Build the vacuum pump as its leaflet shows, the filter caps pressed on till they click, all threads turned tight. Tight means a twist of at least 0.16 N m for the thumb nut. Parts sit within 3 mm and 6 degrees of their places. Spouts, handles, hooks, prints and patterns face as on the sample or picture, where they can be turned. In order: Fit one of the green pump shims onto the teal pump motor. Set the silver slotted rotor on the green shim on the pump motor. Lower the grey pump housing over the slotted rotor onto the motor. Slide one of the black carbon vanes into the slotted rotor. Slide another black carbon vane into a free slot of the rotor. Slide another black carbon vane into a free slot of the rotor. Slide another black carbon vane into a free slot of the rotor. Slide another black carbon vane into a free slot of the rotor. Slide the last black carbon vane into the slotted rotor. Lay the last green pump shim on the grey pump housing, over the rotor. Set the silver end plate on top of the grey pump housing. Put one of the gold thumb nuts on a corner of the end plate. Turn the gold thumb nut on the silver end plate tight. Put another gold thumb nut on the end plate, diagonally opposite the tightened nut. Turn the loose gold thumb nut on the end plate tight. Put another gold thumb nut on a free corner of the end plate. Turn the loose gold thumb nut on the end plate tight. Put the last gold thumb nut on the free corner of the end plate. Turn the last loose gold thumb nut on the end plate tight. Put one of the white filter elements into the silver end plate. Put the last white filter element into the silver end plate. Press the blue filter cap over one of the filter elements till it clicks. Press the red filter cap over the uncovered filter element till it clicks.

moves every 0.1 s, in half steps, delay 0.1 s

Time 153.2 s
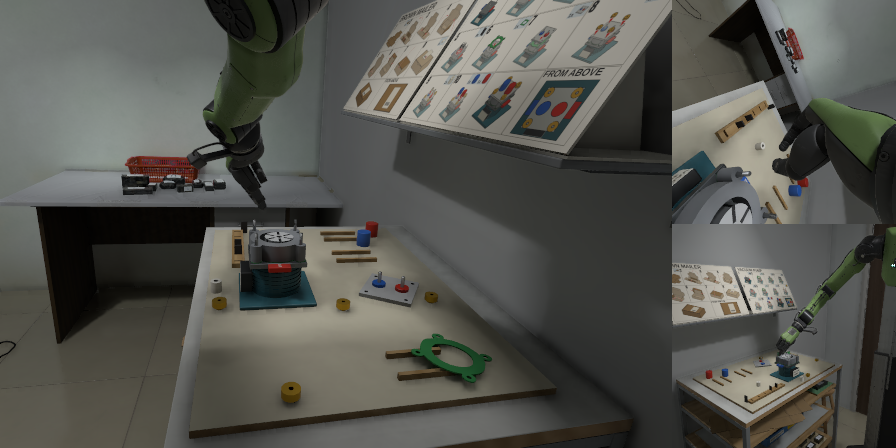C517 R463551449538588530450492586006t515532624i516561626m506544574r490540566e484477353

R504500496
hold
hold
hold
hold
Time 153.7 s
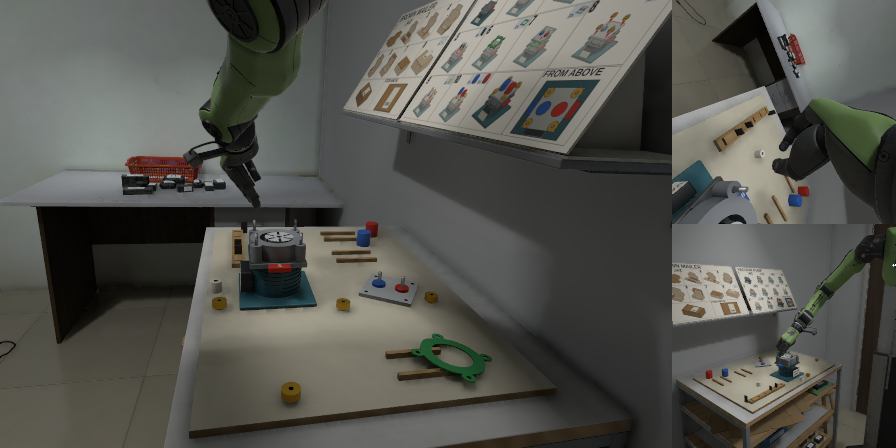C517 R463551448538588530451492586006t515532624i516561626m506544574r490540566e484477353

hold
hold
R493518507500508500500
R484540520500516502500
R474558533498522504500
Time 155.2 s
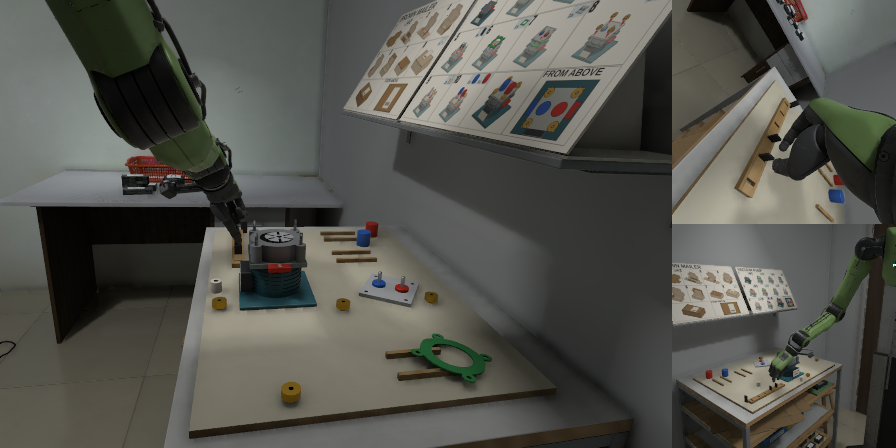C517 R452575463538592509477500597006t515532624i516561626m506544574r490540566e450503368

R500520500500496498500
R498536498500492498500
R498528498
hold
hold
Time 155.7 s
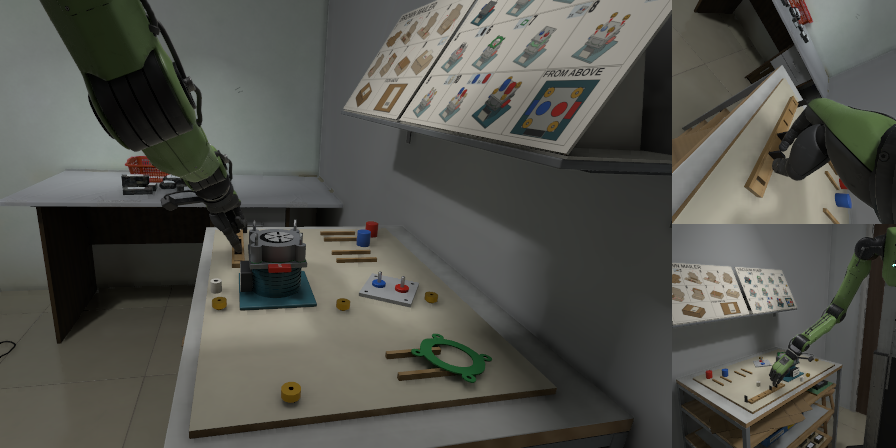C517 R452581463538592510474500597006t515532624i516561626m506544574r490540566e448504370

hold
Rt500504500i501495500
hold
Rt500504500i501494500
Rt500504500i500495500
Rt500504500i500495500
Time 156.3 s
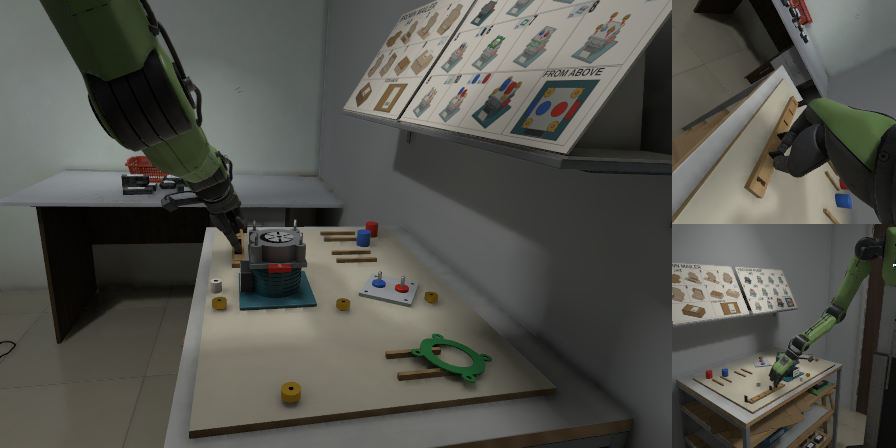C517 R452581463538592510474500597000t515537624i517555626m506544574r490540566e448504370

Rt499504500i500496499
Rt500502499i501496498
Rt501506497i502492497m500500497r500500498
Ri501492497r500500497
Rt501507498m500500497r500500497
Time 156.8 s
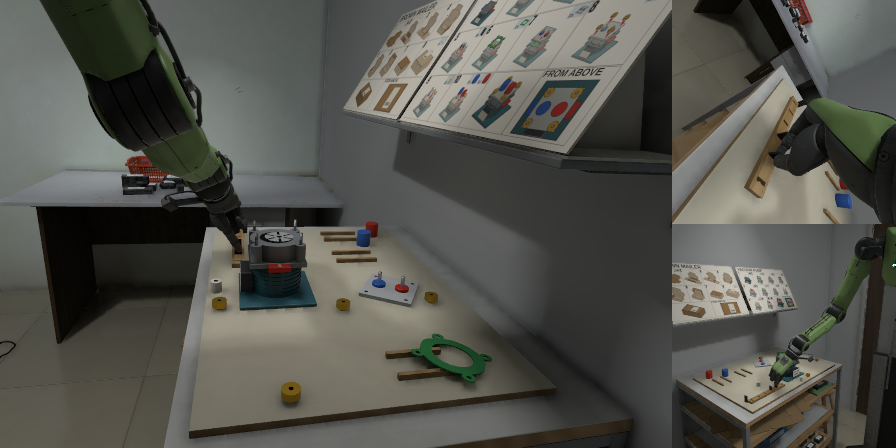C517 R452581463538592510474500597000t516538624i517553625m506544572r490540564e448504370

Rm500500497r500500497
Ri501493498m500500497r500500497
Rm500500497r500500497
R500488500500502500500
R498468500500506502500t500506498m500500497r500501498
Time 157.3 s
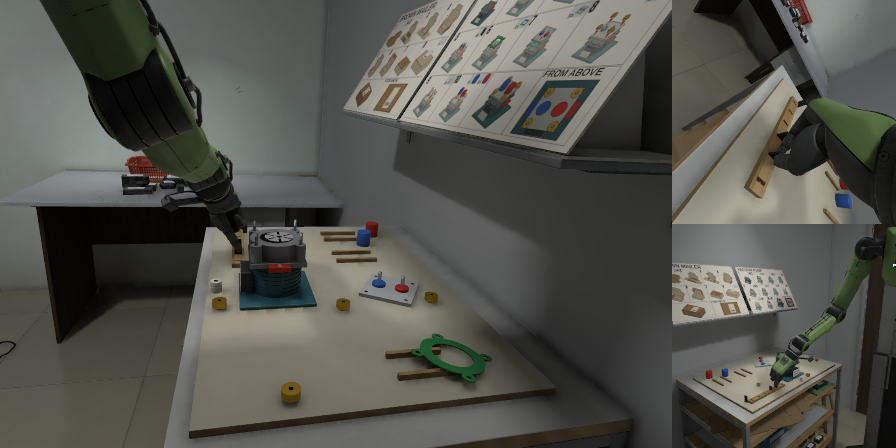C517 R452580463538592510474500597000t516538624i516553626m507544568r490540559e449504369

R504452498498514504500
R513448495495524506500
R523450493495532507500m500501498r499501499
R536452488495536507500
R542454483495538506500
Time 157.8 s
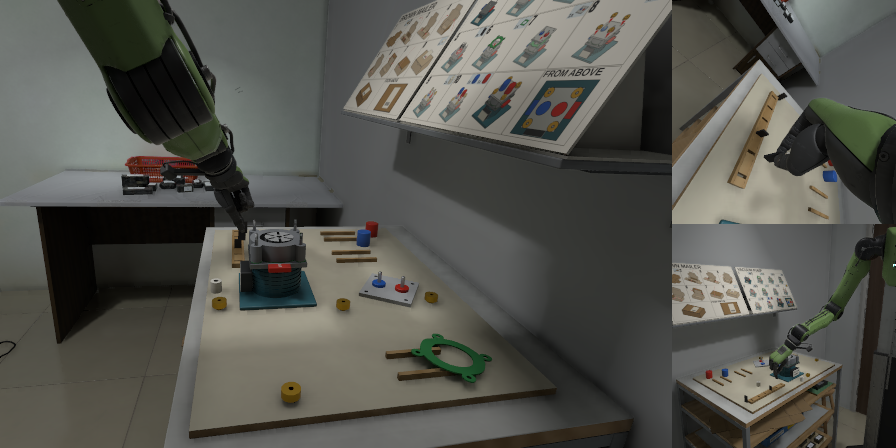C517 R457567461534594498498503600000t515538624i516553626m507545564r490542557e456501368

R547456477498538504500
R547458473498538502500
R546460471498536500500
R544464467500536498500
R540468464500536498500
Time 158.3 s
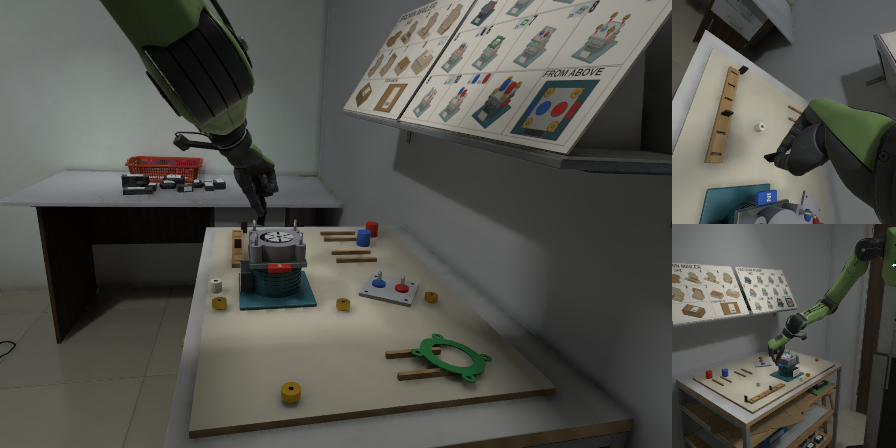C517 R470555452529594485536503593000t515538624i516553626m507545564r489542557e467494366

R537472462500538498500
R533476459502538498500
R527482457502536498500
R523486454502536498500
R519490454502538496500
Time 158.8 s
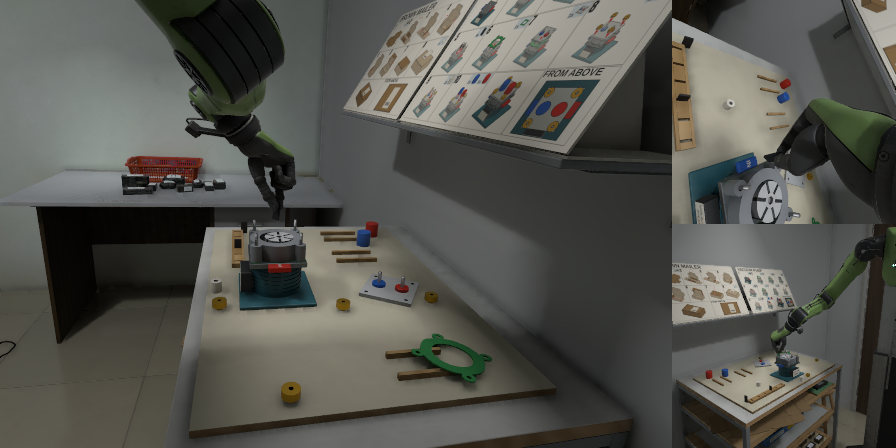C517 R477550441525595479564501577000t515538624i516553626m507545564r489542557e474488363

R515494453500538496500
R511498455500536496500
R509500455502536496500
R507502458504536496500
R504502462504538496500
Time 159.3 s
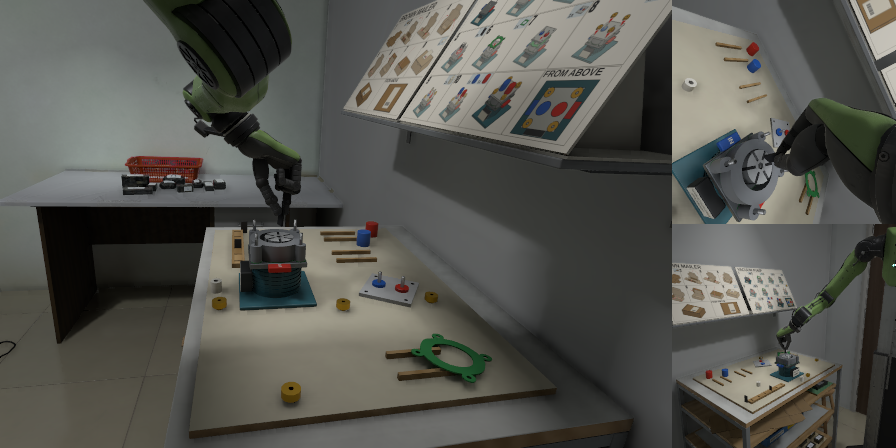C517 R480549428519595473587497550000t515538624i516553626m507545564r489542557e475487360

R502504468504538496500
R500504478506536497500
R502508486506530497500
R501512492504520498500
R500512498502512500500
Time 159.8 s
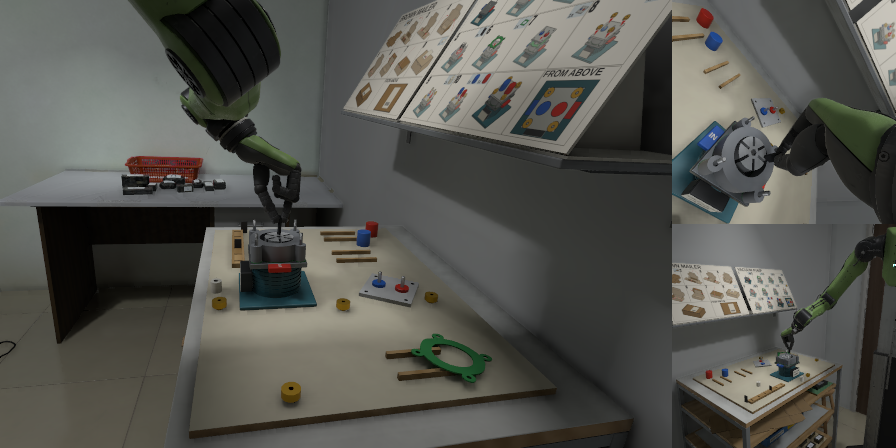C517 R480551423513596474597493522000t515538624i516553626m507545564r489542557e472490360

R500506500
Rt502506498
hold
hold
R500502498502500500500
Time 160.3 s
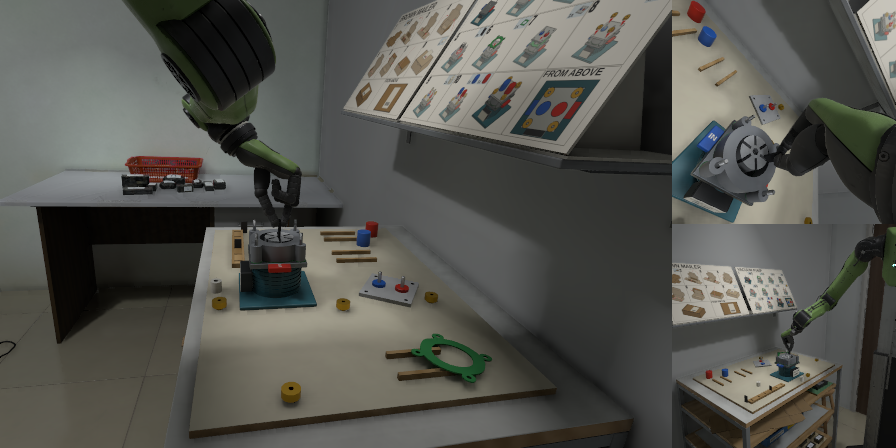C517 R480552423512596474598493520000t515538624i516553626m507545564r489542557e471491361

R502504498506500501500
R502504496508500501500
R502502496508500501500
R502502498506500501500
R500504500
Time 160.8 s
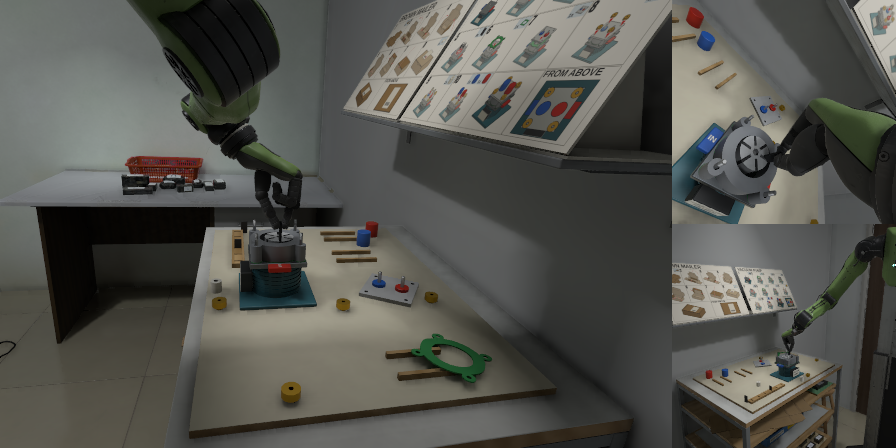C517 R481553422512597480598492519000t515538624i516553626m507545564r489542557e473489358

R500506500
R500508500502500502500
R500510500
R500510502502500502500
R497508506502500502500
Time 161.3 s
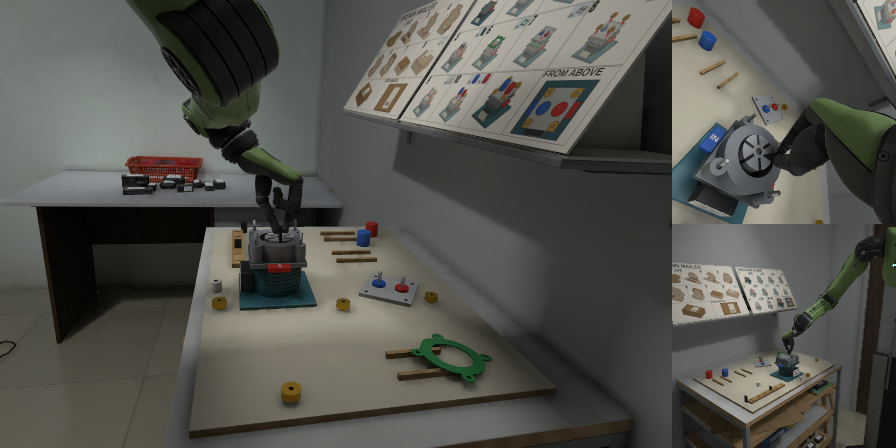C517 R481556422510598481598493519000t515538624i516553626m507545564r489542557e472490358

R497508506504500502500
R497508506
R500508502502500502500
hold
R498502500
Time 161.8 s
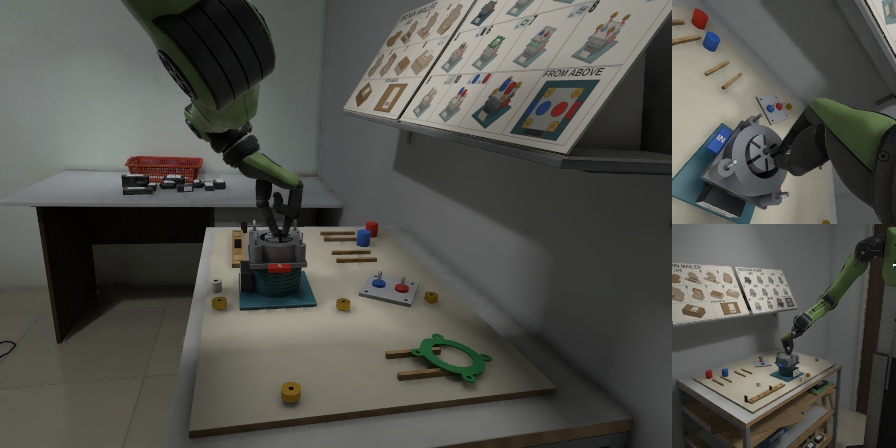C517 R481558423509598483598495519000t515538624i516553626m507545564r489542557e471490358

hold
R500500502
hold
Rt501504499i501496499
Rt500501500i500499500
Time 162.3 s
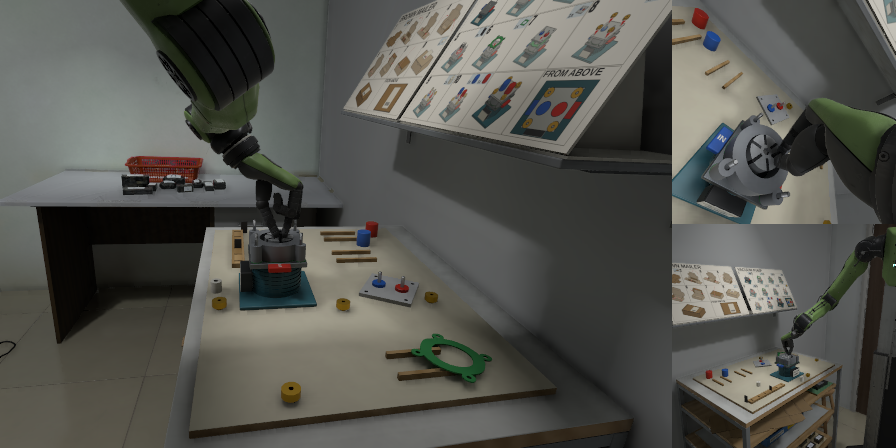C517 R481558424509598483598495519000t515538624i516553626m507545564r489542557e471490358

Rt500499500i500501500
Rt500497500i499502500
Rt500496500i499504500
Rt500495500i499507499m500500502r500499502
Rt500497500m500501504r500499505
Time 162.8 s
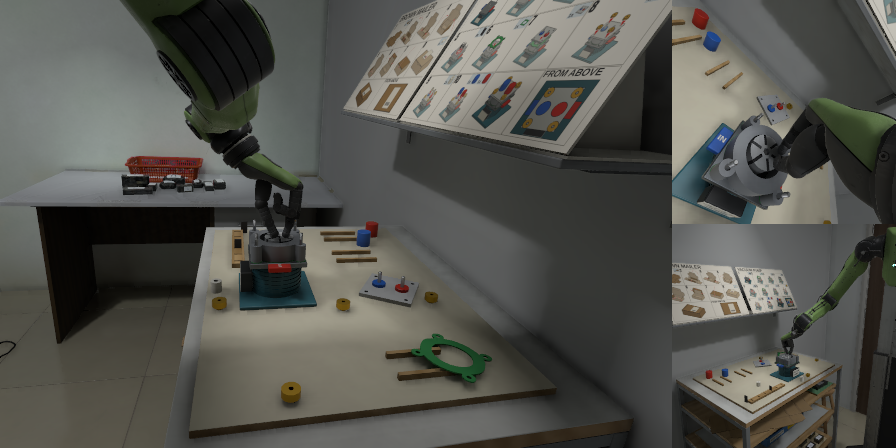C517 R481558424509598483598495519003t515533624i516557626m507545564r489542558e471490358

Rt500499500m500499506r501499506
Rm500500504r501499505
Rr500499504
Rm500500502
Rr500500501
Rm499500502
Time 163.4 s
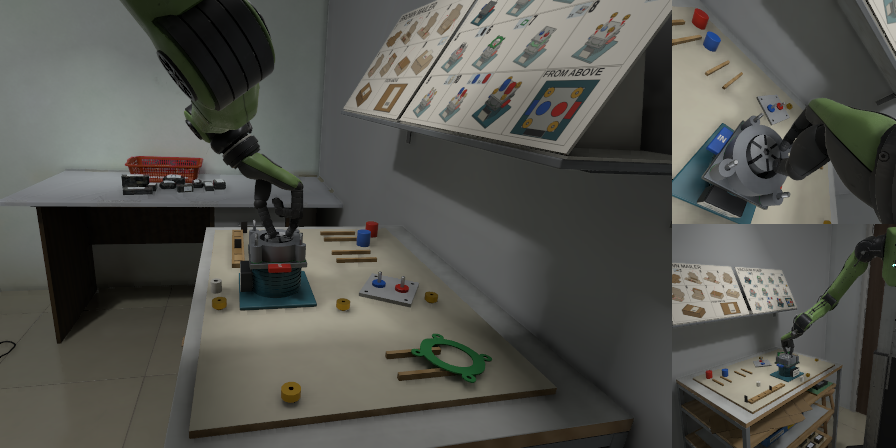C517 R481558424509598483598495519006t515532624i515561625m506544572r490540566e471490358

Rm499500502
Rm500500502
R498492500498498498500
R498476500498496496500m500499501
R495470506494490495500
R492482515488480499500
R489494527488472503500
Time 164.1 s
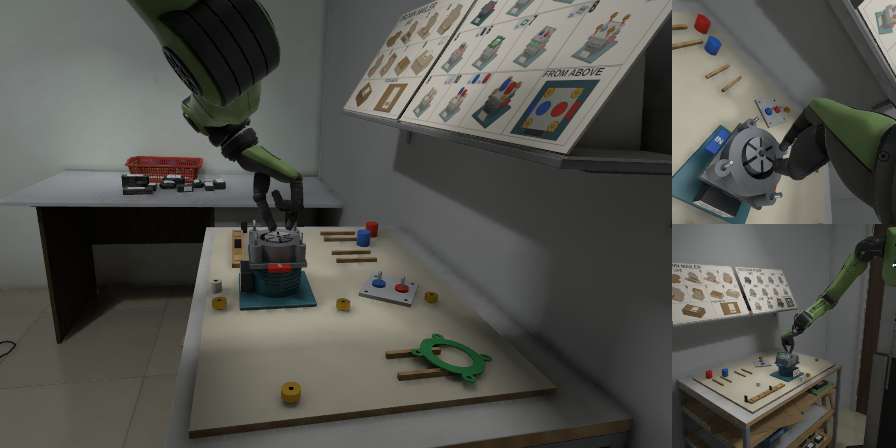C517 R480553424511597480597494525005t515532624i515561625m506544574r490540566e472489359

R486498539489468505500
R485498547491468505500
R482500550495466506500
R480500552497466506500
R478500554499466506500
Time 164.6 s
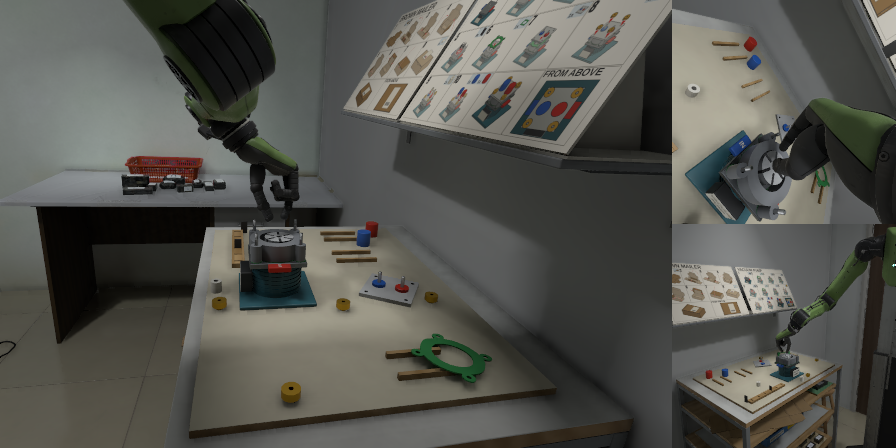C517 R476553436514596476584501553005t515532624i515561625m506543574r490540566e470491364

R478504554500466504500
R476506550500466504500
R476508548502466504500
R475510545502466502500
R473512541502466502500
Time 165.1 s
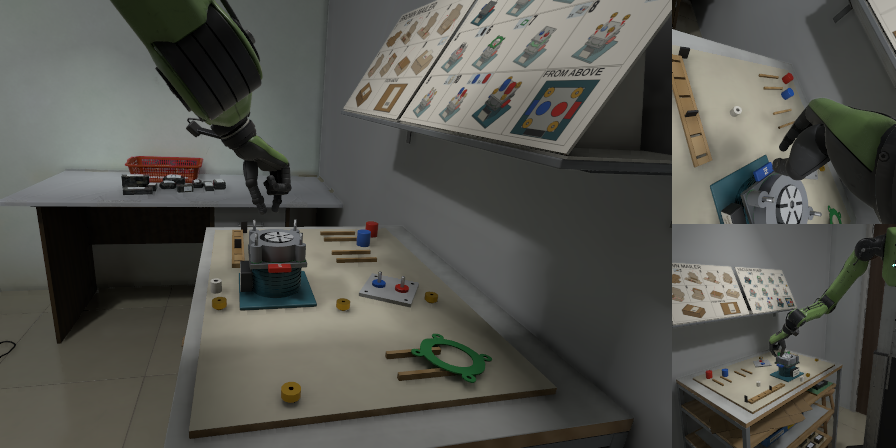C517 R470554450517596480563505578005t515532624i515561625m506543574r490540566e465495369

R474516537502466500500
R474522533502466500500
R473524529502466498500
R471528527500466498500
R469532525500466498500
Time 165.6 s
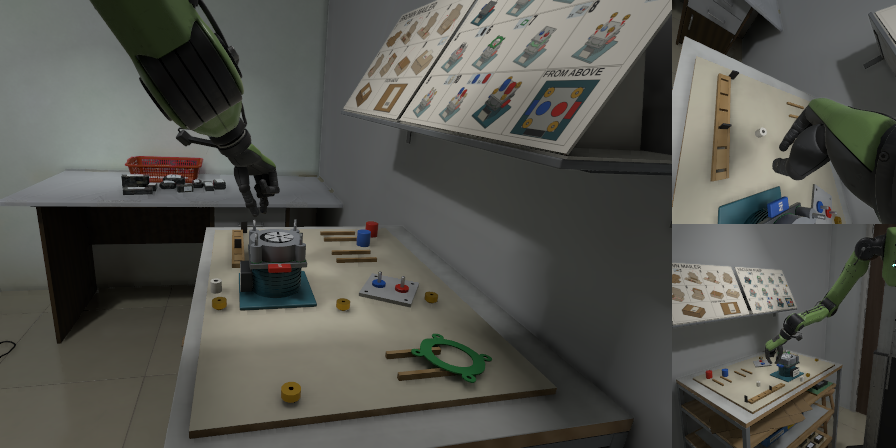C517 R463560460523597487534504594005t515532624i515561625m506543574r490540566e459498372

R467534522502466496500
R469534523503466494500
R467536524503466494500
R465534528503466492500
R466528530503470492500
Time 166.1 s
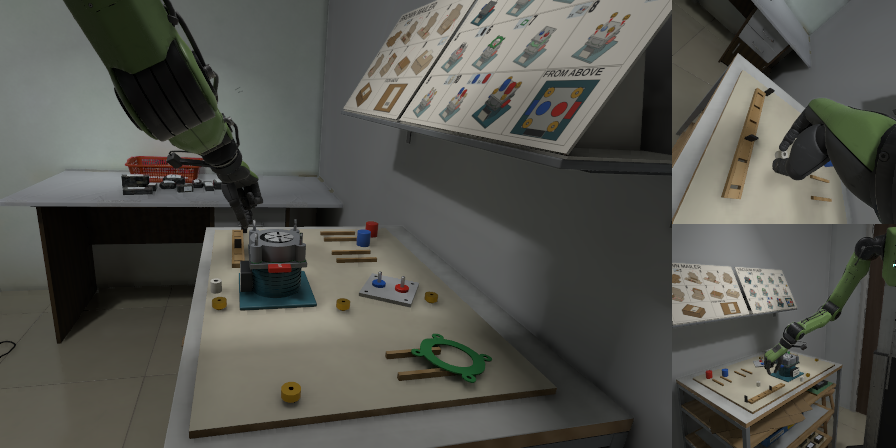C517 R454570468531595498499502600005t515532624i515561625m506543574r490540566e450502375

R473518527505478494500
R482510518504486496500
R493504509
hold
R500500498500500500500
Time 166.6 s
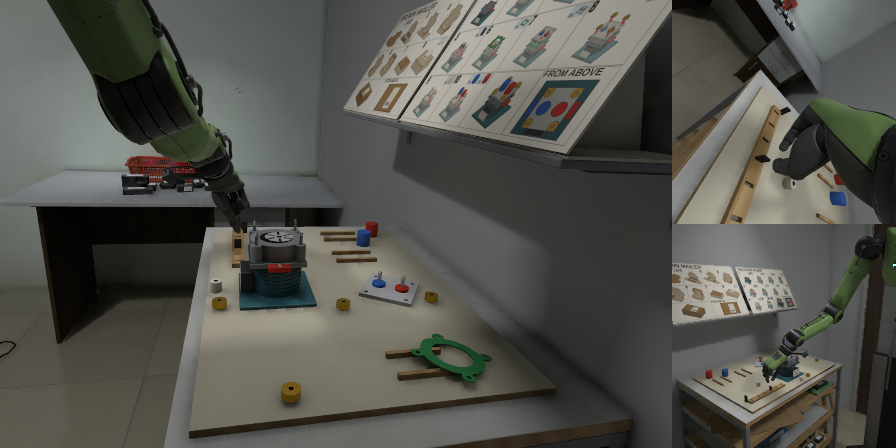C517 R450573473534594505487500599005t515532624i515561625m506543574r490540566e446503378

hold
R498502500
R500510500e500510500
R500516500e500516500
R500512500e500514498
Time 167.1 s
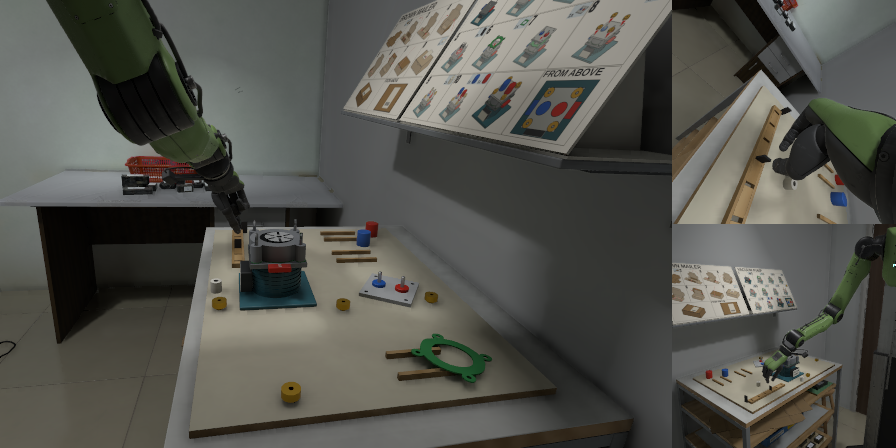C517 R450575473534594504487500599005t515532624i515561625m506543574r490540566e446505378

hold
hold
R500502498
R500520498500496500500
R498536498500494500500
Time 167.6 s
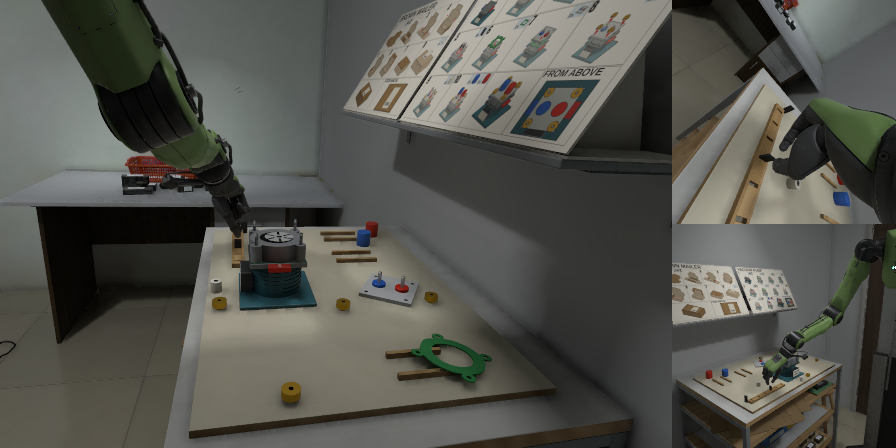C517 R450577473534594505486500599005t515532624i515561625m506543574r490540566e446506378

R498526500500496500500
hold
R500500500
hold
Rt500504500i500497500
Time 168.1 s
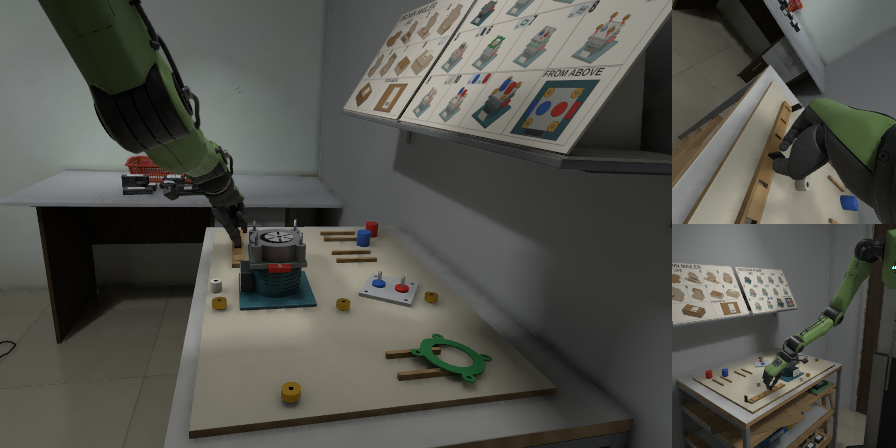C517 R450581473534594506485500599005t515532624i515561625m506543574r490540566e444506379

Ri500496500
Rt500504500
Rt500504500i501496500
Rt500504500i501496500
Rt500504500i501496500
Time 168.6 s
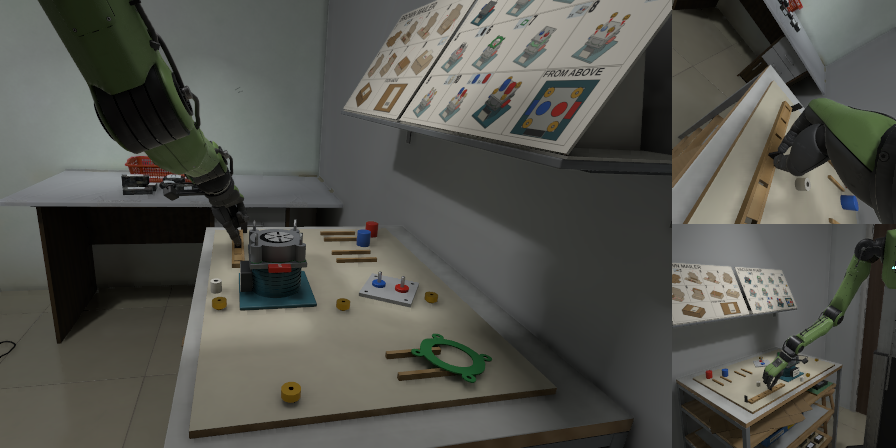C517 R450581473534594505485500599000t515539624i517556626m506543574r490540566e444506379

Ri500497500
Rt500503499i500496499
Rt501506497i501493497m500500497r500500497
hold
Rt501509498i501493498m500500497r500500497
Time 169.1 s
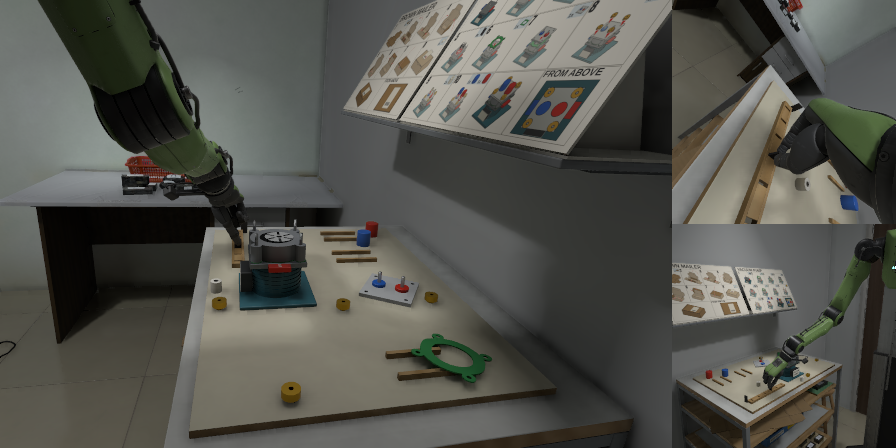C517 R450581473534594505485500599000t515539624i517554625m506543571r490540563e444506379

Rm500500497r500500497
Rm500500497
R500496500i501492497m500500497r500500497
R500478500502498498500
R502458498506498499500t500507497m500500497r500501498
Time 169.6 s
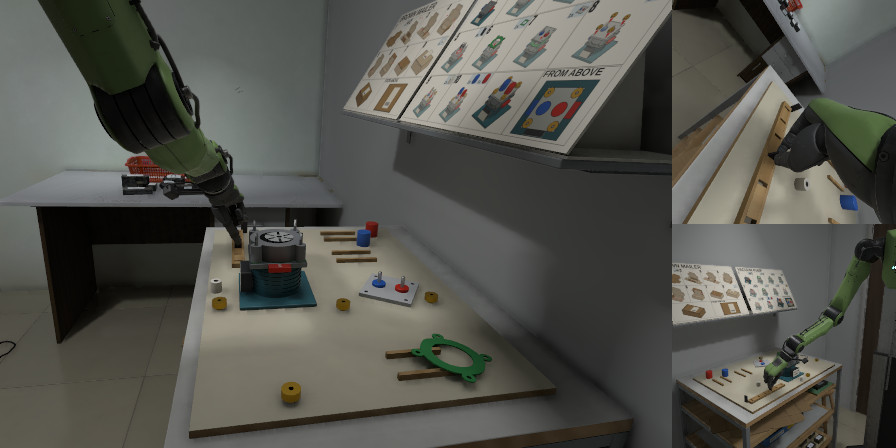C517 R450579473534594506484499599000t515540625i516554626m506544568r490540559e445506378

R511446489516494500500
R525442477524488501500
R548450463524486501500t501508498m500501499r500501499
R569462456518486500500
R580472455512488499500
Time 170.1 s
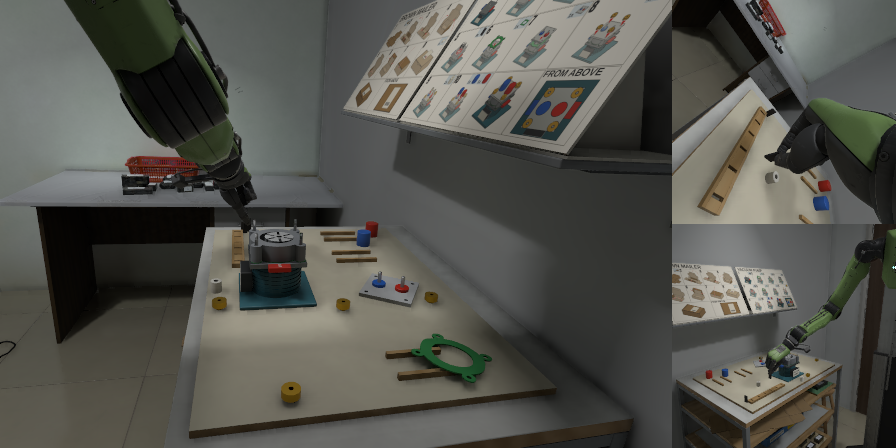C517 R460565466533591526475482595000t515540625i516554625m506545565r490542557e463499363

R583478457506488499500
R585480457502488498500
R585480457498488498500
R584474455494486499500
R580470453490482499500
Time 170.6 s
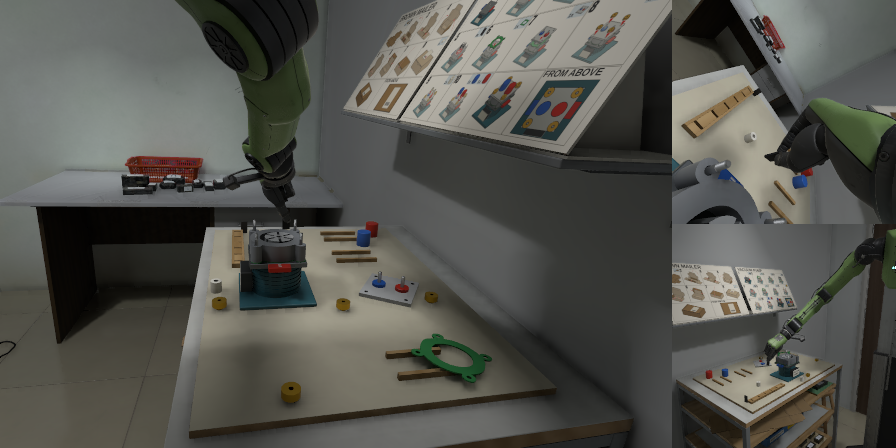C517 R485558453530590530461482590000t515540625i516554625m506545565r490542557e485477358

R565468455486476500500
R547468457481474504500
R525472461479474508500
R506478462479476510500
R490484463477478509500
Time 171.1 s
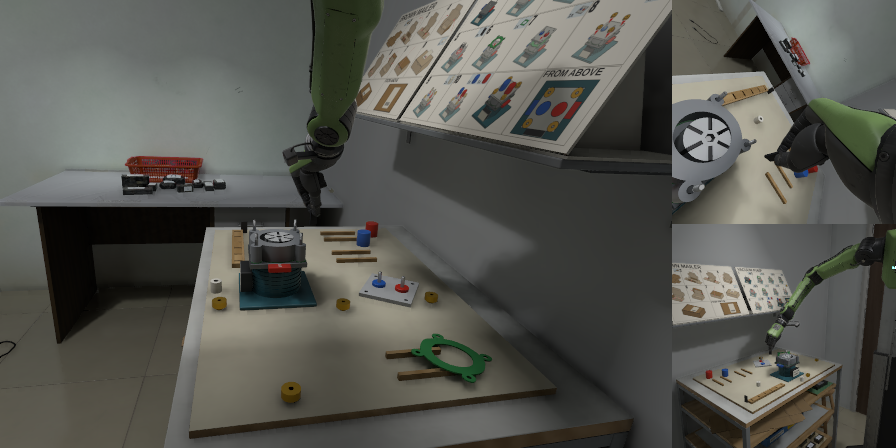C517 R494551442519596521443493582000t515540625i516554625m506545565r490542557e497451366

R478488459479478512500
R462496459484480516500
R454502461490486519500
R469508474499498512500
R487512490504506502500
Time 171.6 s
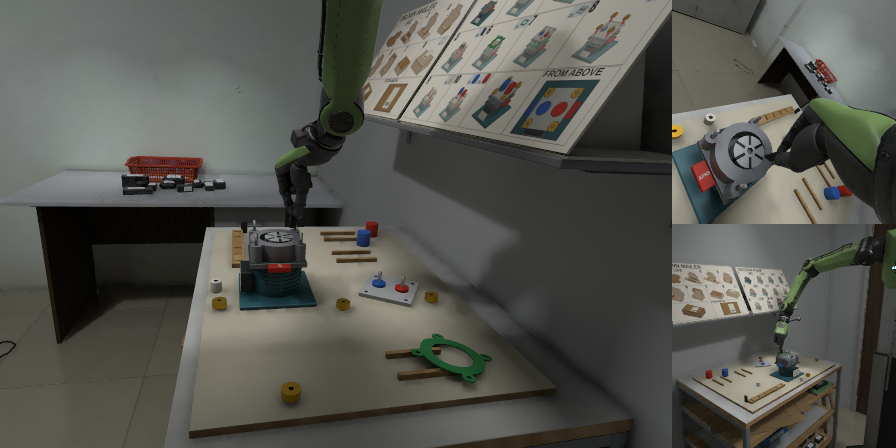C517 R484551432504599511433494574000t515540625i516554625m506545565r490542557e498445369

R496508500504506498500
hold
hold
hold
R498500500
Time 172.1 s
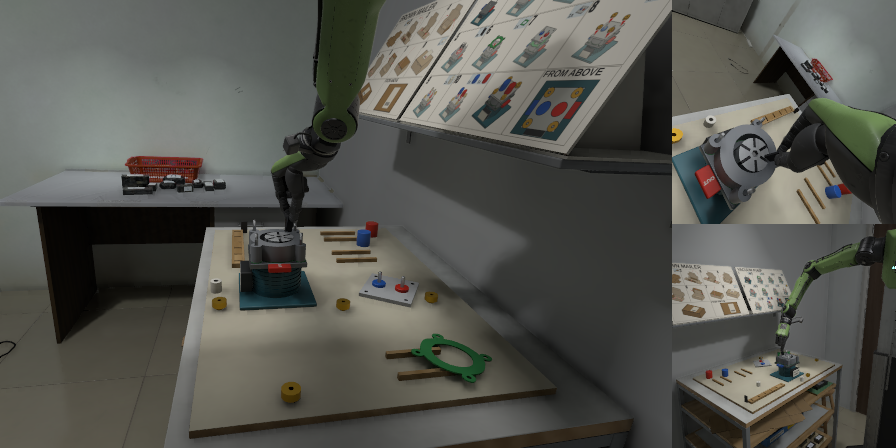C517 R484552432505599513435493575000t515540625i516554625m506545565r490542557e498447367

R498502498498504500500
R496504496498508500500
R496504498498508500500
R496502498498506500500
R498504498500502498500
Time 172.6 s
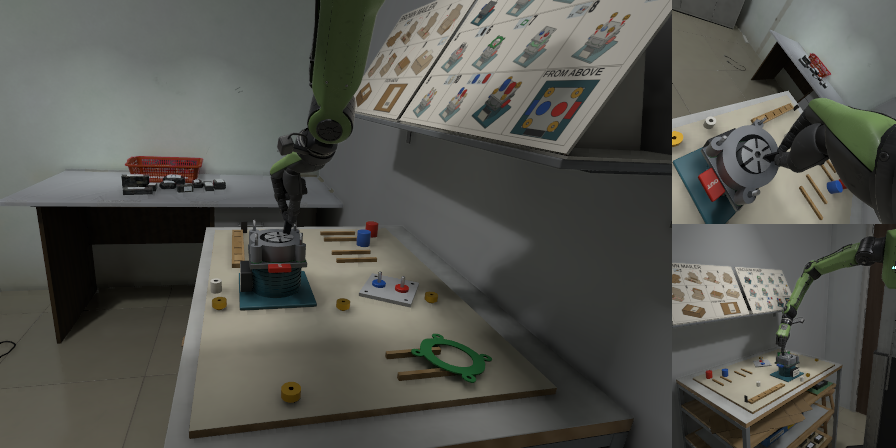C517 R483553431506599511439495579000t515540625i516554625m506545565r490542557e498447367

R498506498502500496500
R500504500502500496500
R500502502502500496500
R500504502504500496500
R498506500
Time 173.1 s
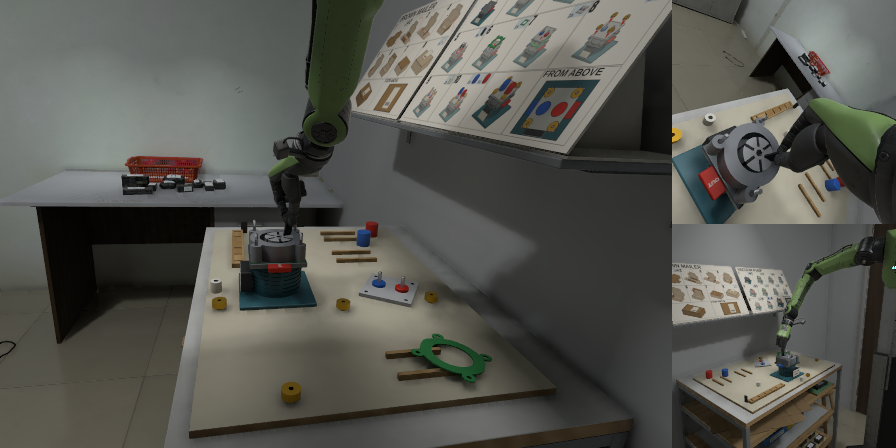C517 R483554432509599514438495579000t515540625i516554625m506545565r490542557e498449365

R498506498502500496500
R498506498502500496500
R496506498504500496500
R496508498
R496508498504500496500
